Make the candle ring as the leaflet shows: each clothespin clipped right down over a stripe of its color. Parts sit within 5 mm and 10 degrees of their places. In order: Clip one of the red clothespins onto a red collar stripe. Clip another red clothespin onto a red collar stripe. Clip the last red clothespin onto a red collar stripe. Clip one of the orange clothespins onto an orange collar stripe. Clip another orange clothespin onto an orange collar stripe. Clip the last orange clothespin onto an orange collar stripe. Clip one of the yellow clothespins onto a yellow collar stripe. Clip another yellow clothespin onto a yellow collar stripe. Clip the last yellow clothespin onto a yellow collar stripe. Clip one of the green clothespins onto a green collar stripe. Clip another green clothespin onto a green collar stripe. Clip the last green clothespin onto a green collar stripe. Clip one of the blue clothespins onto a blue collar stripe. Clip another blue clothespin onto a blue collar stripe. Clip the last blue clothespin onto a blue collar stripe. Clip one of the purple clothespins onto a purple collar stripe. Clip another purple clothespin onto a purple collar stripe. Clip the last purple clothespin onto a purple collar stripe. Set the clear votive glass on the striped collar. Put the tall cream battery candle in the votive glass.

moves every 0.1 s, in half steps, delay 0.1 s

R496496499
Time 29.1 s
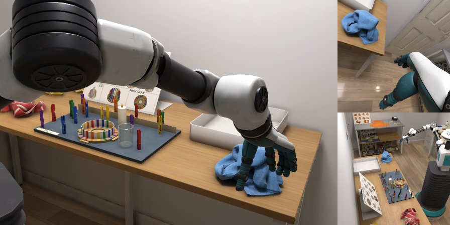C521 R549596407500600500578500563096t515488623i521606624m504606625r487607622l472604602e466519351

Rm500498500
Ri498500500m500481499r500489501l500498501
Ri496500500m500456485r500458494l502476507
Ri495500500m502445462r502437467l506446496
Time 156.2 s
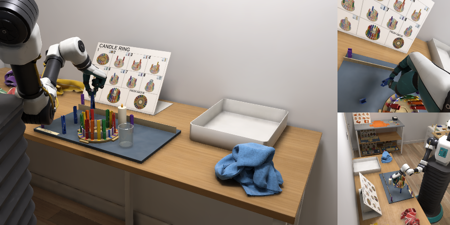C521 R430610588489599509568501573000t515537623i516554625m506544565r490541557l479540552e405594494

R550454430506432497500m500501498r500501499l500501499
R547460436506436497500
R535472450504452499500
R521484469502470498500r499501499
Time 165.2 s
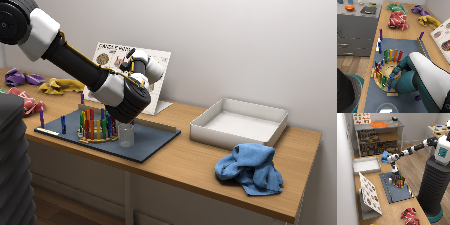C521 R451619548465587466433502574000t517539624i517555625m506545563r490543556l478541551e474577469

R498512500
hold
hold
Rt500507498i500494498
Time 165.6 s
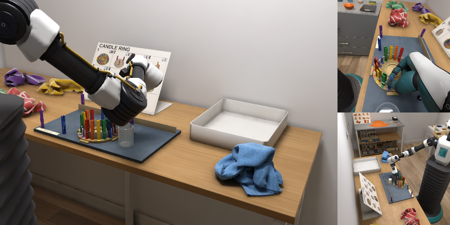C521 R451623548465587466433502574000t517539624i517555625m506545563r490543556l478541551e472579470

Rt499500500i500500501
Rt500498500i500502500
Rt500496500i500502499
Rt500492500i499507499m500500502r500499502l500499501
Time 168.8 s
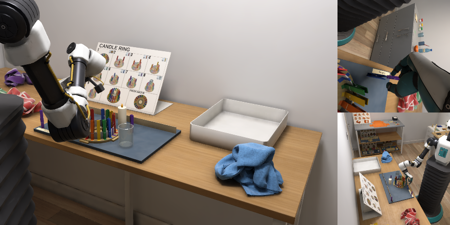C521 R406618557476587544419507442009t515530624i515564626m506543574r490540566l478539560e433600479

R496526497
R498530498t500505500i501494500
R498524498
R498514498502500500500t500505500i501494500
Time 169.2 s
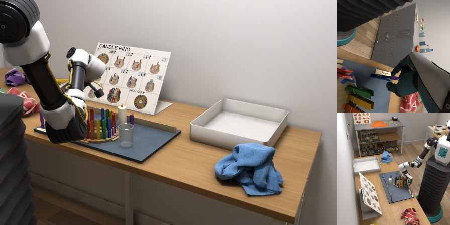C521 R406624557476587544419507442006t515532624i516561626m506543574r490540566l478539560e431600478

Rt500504500i501494500
Rt500505500i500496500
Rt500505499i500494498r500500499l501500499
Rt501511496i502489495m500500497r500500497l501500497
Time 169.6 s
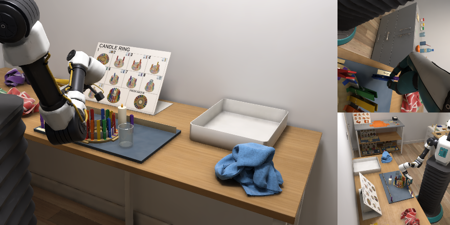C521 R406625557476586545419507442000t515535625i516557627m506543574r490540566l478539560e431601477

Rt502516494i503484493
R498496500m500500497r500500497l501500497
R498490500t502515495i502485495m500500497r500500497l501500497
R498476502498498500500m500500497r500500497
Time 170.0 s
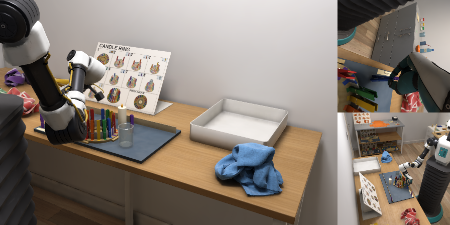C521 R406625557476586545419507442000t515538624i516554625m507543571r490540563l479539556e431601477

R500450500m500500497r500500497l500500498
R504426501498502500500m500500497r500500497l500500498
R519406493498512502500
R534398489497520506500m500500497r500501498l500501498
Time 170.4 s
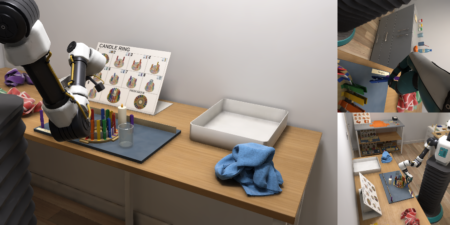C521 R407615557476587544418507443000t515538624i516553625m507543567r491540559l479539553e433599480

R551416481495526509500
R560446478494530511500
R560474476494532513500t503514495m500501498r499501499l500501499
R553490479496530512500
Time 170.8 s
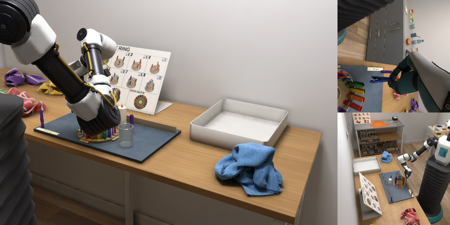C521 R417602554480587545409501458000t515538624i516553625m507544565r491541557l479540552e454591476

R541502484497522510500
R526506489499514506500m500501499r500502499l500501499
R511504495
hold
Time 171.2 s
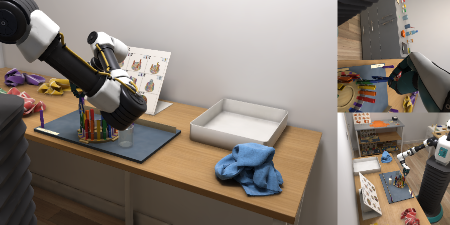C521 R425602551481587546405495471000t515538624i516553625m507545563r490542556l478542551e472581466

hold
hold
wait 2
R498498500
R498500502
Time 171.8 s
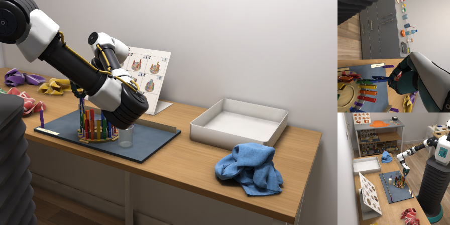C521 R425602551481587546405495471000t515538624i516553625m507545563r490543556l478542551e473580465

hold
R498498502500502500500
hold
hold
